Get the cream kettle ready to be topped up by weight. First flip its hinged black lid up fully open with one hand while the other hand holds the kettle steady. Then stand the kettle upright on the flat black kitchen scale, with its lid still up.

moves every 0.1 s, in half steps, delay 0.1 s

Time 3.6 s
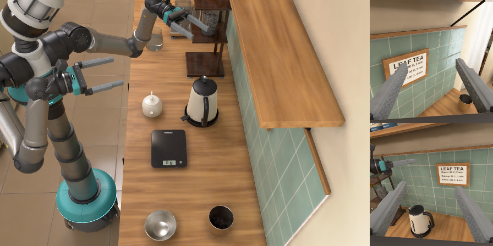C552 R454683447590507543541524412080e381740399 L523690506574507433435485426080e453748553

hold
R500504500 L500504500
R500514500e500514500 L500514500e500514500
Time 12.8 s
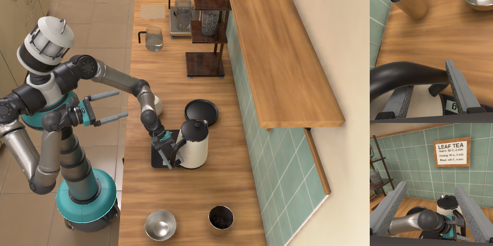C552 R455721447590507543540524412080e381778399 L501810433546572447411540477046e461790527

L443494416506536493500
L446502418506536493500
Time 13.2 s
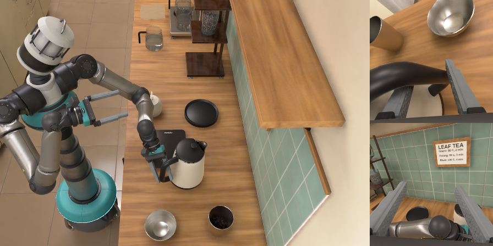C552 R455721447590507543540524412080e381778399 L491812417532572438408540499046e461791519

L460526436504528491500
L472528454502522490500
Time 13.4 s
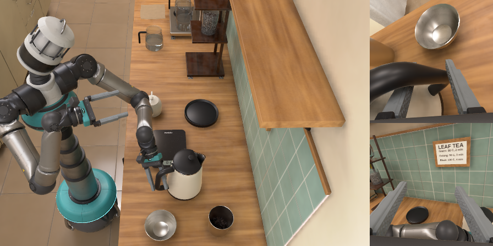C552 R455721447590507543540524412080e381778399 L486815409525572435409539509046e460791513

R500502500500500500495 L481526470502516490500
R507512496497502503500 L491520485
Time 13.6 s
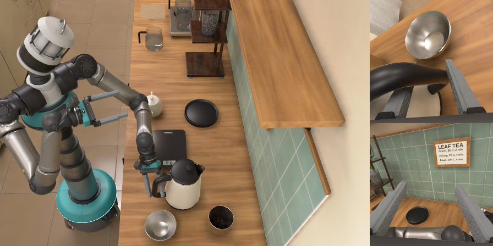C552 R455722447590507543540524412078e381778399 L482820404519572433410539517046e459792509

R519524488494504507493 L497514495500504490500
R538544479493506513500 L500510502
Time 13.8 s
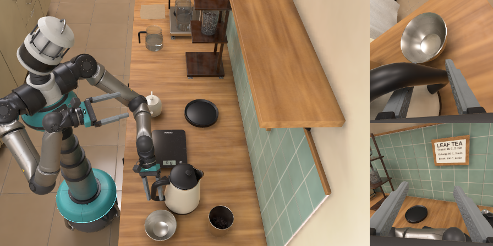C552 R457724445590510542539523411071e381778399 L482822402519571433411541519046e458793508

R555562470489508520495 L503512503500498494510
R563574464486510523500 L503510503497494497504
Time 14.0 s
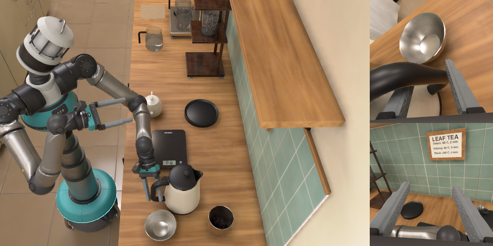C552 R463731442591518539535522409066e381778399 L482822402519571432411542518046e458793508

R566578459484512523495 L501510504493490502500e484518508
R568580457484512523500 L498506501489486512500
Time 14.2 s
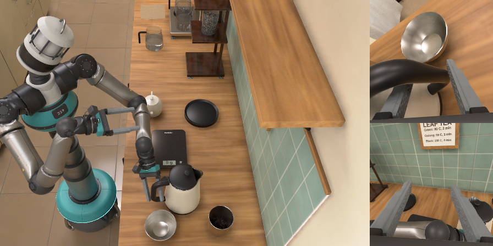C552 R468737439590525535530521407061e381778399 L482823402521570431411542516049e458794509

R568578459486512523495 L500502500483480516497
R568578459485512525500 L500500500481478518500
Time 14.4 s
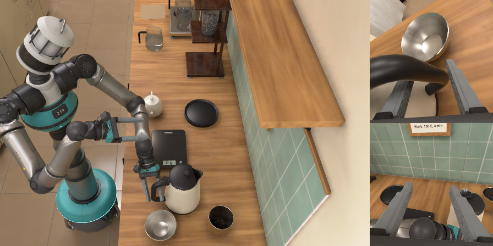C552 R477748433588537528523517404056e383776400 L482823402522566428407536505046e455797510

R566578457483512525495 L498500500481480520494
R566578457484512523500 L499498498481480520500
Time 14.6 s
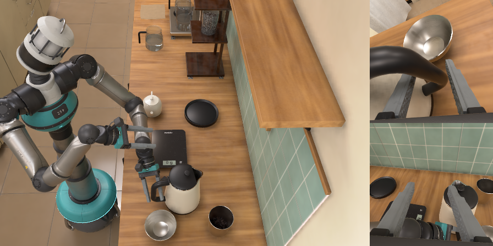C552 R483754430586545524519515403051e385775400 L482823402523564426405531498042e454798511

R566576459486510523500 L500498498481480520492
R564574460486510523500 L500498498481482520500
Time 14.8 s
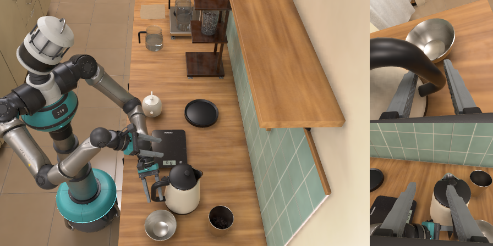C552 R490763425583553518514511402051e388773402 L482822402524560423404524489036e451800512

R562570466484512521500 L500498498480482522491
R556564475487510519500 L500498498480482522500
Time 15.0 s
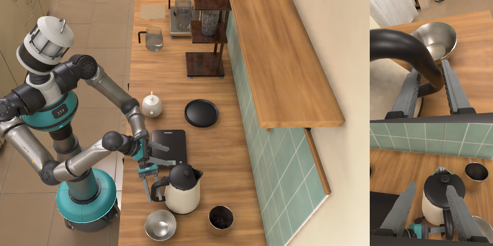C552 R499773420577563510509505401051e394768406 L482822402524555420403512479027e447804513

R549552485490508516500 L502496499480482522490
R535536492491506510500 L502496499484482523474
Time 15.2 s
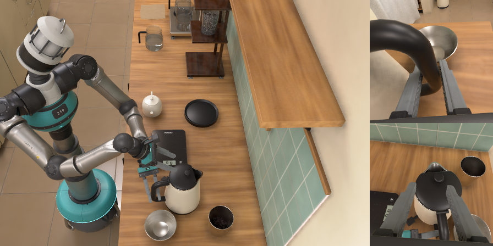C552 R504779419573569506506502400051e399765410 L482822402525552418404502472025e445806513

R523522500494504507500 L502498499488484522500
R510510500 L502498499495490513500
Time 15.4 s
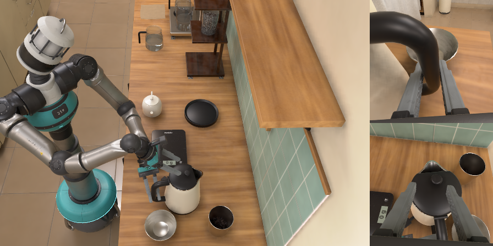C552 R506782418571570503505500400051e400764411 L482822401525550417406494468023e443806513

R504502501500502500500 L500500500
L500502502499498504500
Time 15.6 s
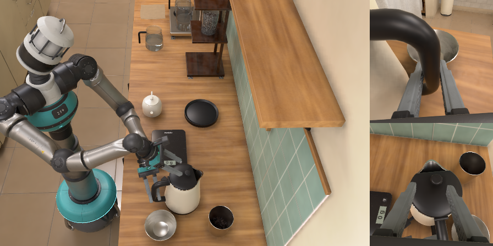C552 R507782418570571503504500400051e402763413 L483822401526550417407491465023e442807512

hold
hold
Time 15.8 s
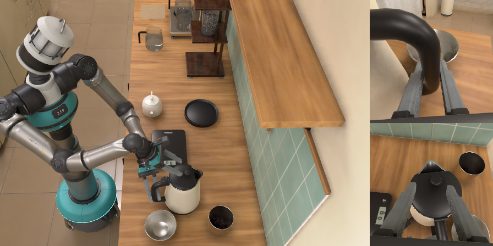C552 R507782418571571502503500400051e402763413 L482822401526550417407492465023e442807512

R504504501
R508508500500502500496
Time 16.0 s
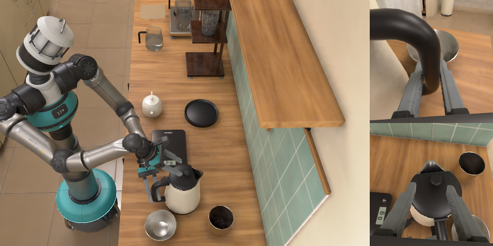C552 R507783418571571502503500400051e402763413 L482822401526550417407492465023e442807512

R515514498500504500500
R521518497500506500491
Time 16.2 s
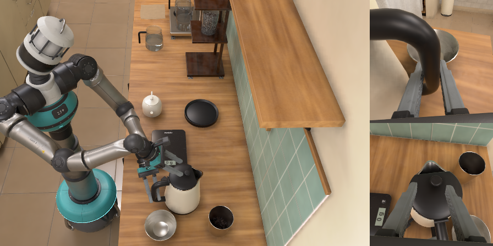C552 R509784418571571502502500400047e402763414 L482822401526550417407492465023e442807512

R523520498500506500500
R523520498
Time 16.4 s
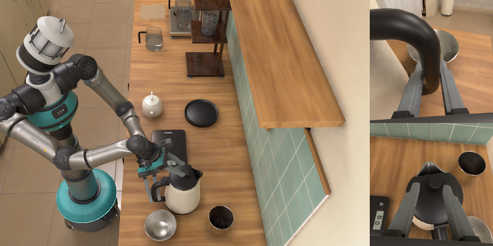C552 R511787418570571500500500400038e404762416 L482822401526550417407492465023e442807512

R521518497
R519516499
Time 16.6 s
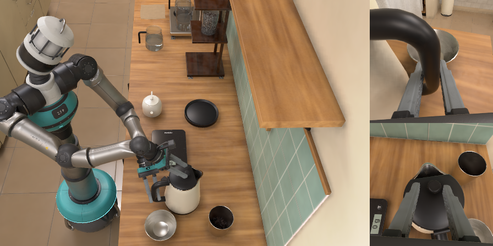C552 R513788417570571500499500400038e405761418 L482822401526550417407492465023e442807512

R513512499
R508508502500502500497
